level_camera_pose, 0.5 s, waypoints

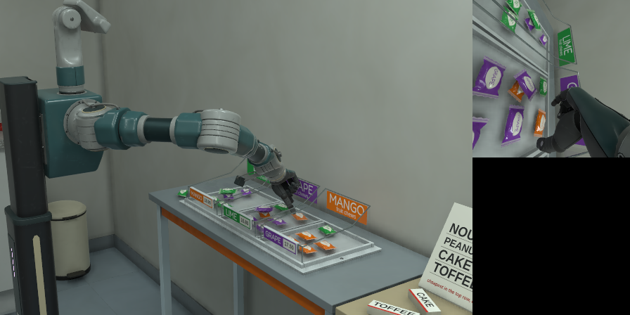R 160 659 1872, 48 88 3, 1 -4 100, 48, tips 15 4 124, 15 89 125, 6 44 74, -10 40 65, -21 39 60. Base. Camera 713, 0 26 97, 100 1 0
R540665718548588503501496600048t500500500i500500500m500500500r500500500l500500500 B500500500

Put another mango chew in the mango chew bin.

R544666720554583515473500596047t499500500i500499500r500500501 B500499500
